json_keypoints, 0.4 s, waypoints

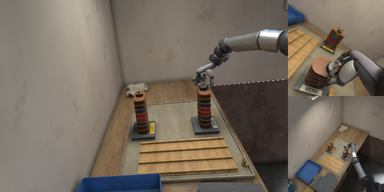R 309 -691 214, 17 18 -97, 71 -70 0, 14, tips 14 20 91, 15 55 93, 5 37 54, -8 36 48. Base. Camera 972 131 622, -38 -84 -38, -89 45 -11
{"arm": {"points": [288.0, -712.8, 330.1, 296.9, -679.6, 213.9, 321.0, -703.2, 213.8], "thumb": [14.3, 20.0, 91.3], "index": [14.8, 55.5, 92.5], "middle": [5.5, 37.1, 53.9], "ring": [-8.3, 35.6, 48.1]}, "base": [0.0, 0.0, 0.000]}

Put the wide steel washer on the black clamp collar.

{"arm": {"points": [287.7, -712.4, 330.6, 282.8, -665.7, 214.4, 334.4, -716.4, 214.4], "thumb": [14.7, -7.5, 104.3], "index": [11.6, 84.9, 105.1], "middle": [5.5, 37.1, 59.7], "ring": [-8.3, 34.0, 53.3]}, "base": [0.0, -0.1, 0.000]}
